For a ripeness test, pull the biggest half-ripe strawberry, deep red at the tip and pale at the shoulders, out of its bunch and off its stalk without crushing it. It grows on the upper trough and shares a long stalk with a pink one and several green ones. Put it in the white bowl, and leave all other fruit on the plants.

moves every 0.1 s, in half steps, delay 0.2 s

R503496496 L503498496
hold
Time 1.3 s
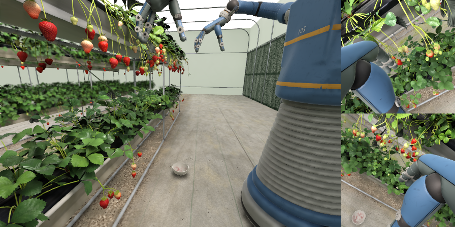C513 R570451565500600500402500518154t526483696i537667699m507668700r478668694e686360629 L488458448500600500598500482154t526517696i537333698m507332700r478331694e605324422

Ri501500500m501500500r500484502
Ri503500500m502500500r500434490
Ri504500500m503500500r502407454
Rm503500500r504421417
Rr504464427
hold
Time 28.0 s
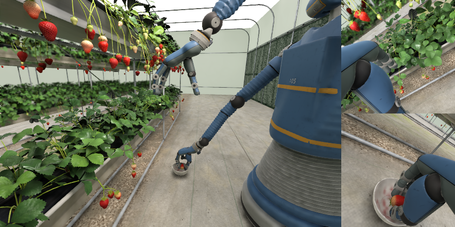C513 R526698567490600501412491546024t527549698i542600700m511599699r482568592e630548558 L506517444500600500598500482154t526517696i537333698m507332700r478331694e615375418

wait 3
R503492501
hold
hold
R502492499t501502500i499498500
R502492499t500499500i500499500m500499500
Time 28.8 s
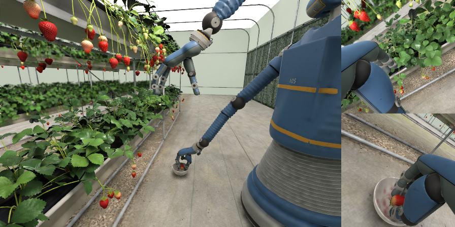C513 R526699567490599502412490546024t527549698i542600700m511599699r482568592e630549555 L506517444500600500598500482154t526517696i537333698m507332700r478331694e615375418

Rt500499500i500501500m500502500
Rt500498500i500503500m500504500
Rt500497500i500505500m500505500
Rt500495500i500506500m500506500r500499503
Rr500498508
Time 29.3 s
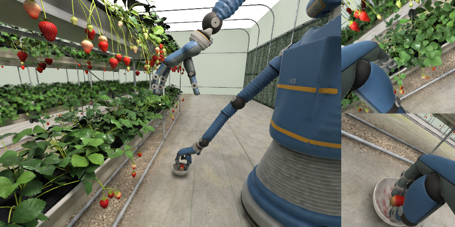C513 R526699567490599502412490546028t527547698i542601700m511600699r482568592e630549555 L506517444500600500598500482154t526517696i537333698m507332700r478331694e615375418

Rm500503500r500497510
Rt500500499r500499508
Rr500499506
Ri500499500
hold
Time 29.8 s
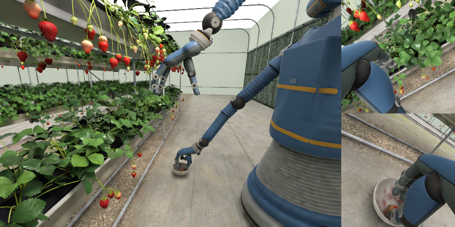C513 R526698567490599502412490546039t526542698i542607700m511607699r482565602e630549555 L506517444500600500598500482154t526517696i537333698m507332700r478331694e615375418

R502488499r500500501
R502480499
R503462501
R503444501e501464581
R506428499
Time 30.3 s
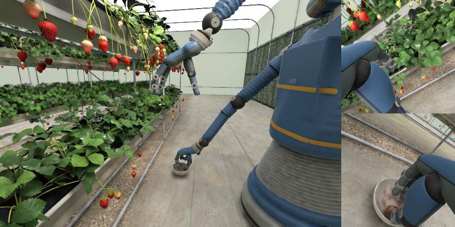C513 R526697567490599503412490547038t526543698i542606700m511607699r482565606e630548557 L506517444500600500598500482154t526517696i537333698m507332700r478331694e615375418

R512416497
R526410494
R540402490
R551398487e525436599
R558394486e531436594
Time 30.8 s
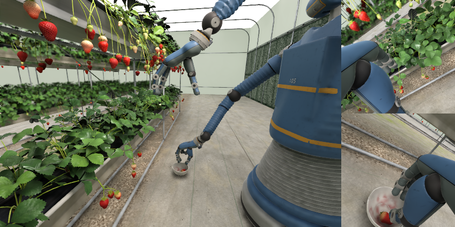C513 R528681567488599504413488547038t526543698i542606700m511607699r482565606e631536581 L506518444500600500598500482154t526517696i537333698m507332700r478331694e615375418

R560396487e533438584
R559398485e528438573
R553412486e523446558
R540432490e516460539
R526458494
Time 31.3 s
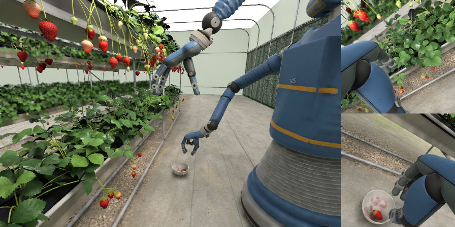C513 R540657564488599504413488547038t526543698i542606700m511607699r482565606e638522603 L506517444500600500598500482154t526517696i537333698m507332700r478331694e614375418

R513480496
hold
hold
hold
hold
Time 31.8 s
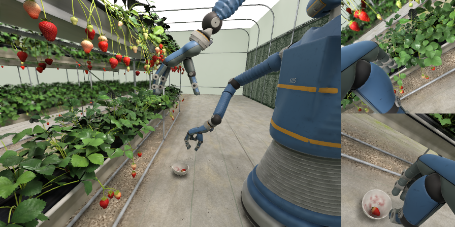C513 R546648562489599503412489547038t526543698i542606700m511607699r482565606e641516609 L506518444500600500598500482154t526517696i537333698m507332700r478331694e614375418

hold
R500496500
R500498500
hold
hold
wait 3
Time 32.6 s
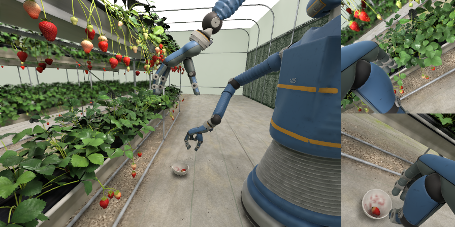C513 R546649563490599502412490546038t526543698i542606700m511607699r482565606e641516609 L506517444500600500598500482154t526517696i537333698m507332700r478331694e614375418

R500496500
hold
hold
hold
hold
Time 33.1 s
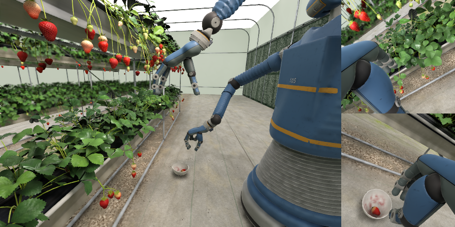C513 R546649563490599502412490546038t526543698i542606700m511607699r482565606e641516609 L506517444500600500598500482154t526517696i537333698m507332700r478331694e614375418

done
